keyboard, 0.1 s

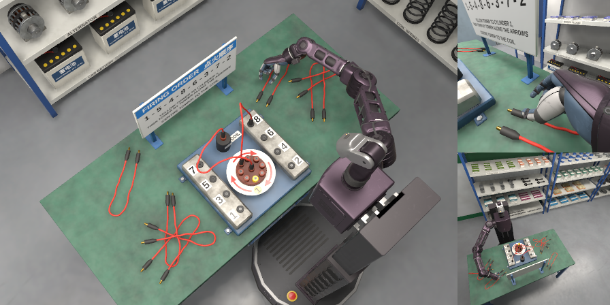R 164 1664 982, -29 75 -59, -90 0 43, 15, tips 13 20 105, 13 58 106, 6 37 62, -9 34 55, -18 33 50. Base. Camera 1744, 1 93 38, 100 -1 0

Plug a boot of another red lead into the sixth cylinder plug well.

> a2 f10 s3 x1
